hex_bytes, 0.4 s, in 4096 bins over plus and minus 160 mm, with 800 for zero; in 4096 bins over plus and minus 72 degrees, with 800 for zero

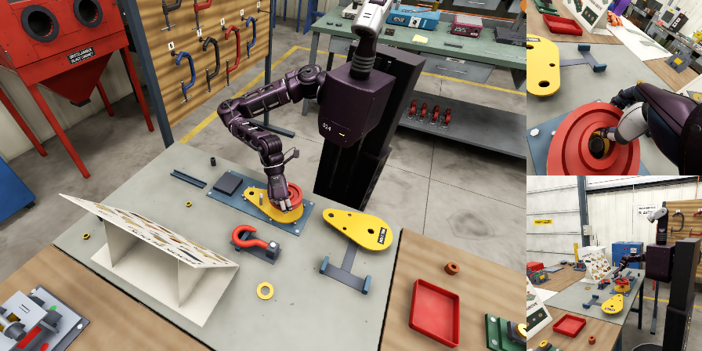R 91 703 572, 26 96 7, 4 6 -100, 32, tips 12 17 105, 22 62 105, 6 62 105, -8 36 47, -18 35 42. Base. Camera 787, 1 71 71, 100 -2 0

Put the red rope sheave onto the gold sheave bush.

7E38188748417DD814C8B80C8037FE8008008007F77EF7FA800800800800800800800800800
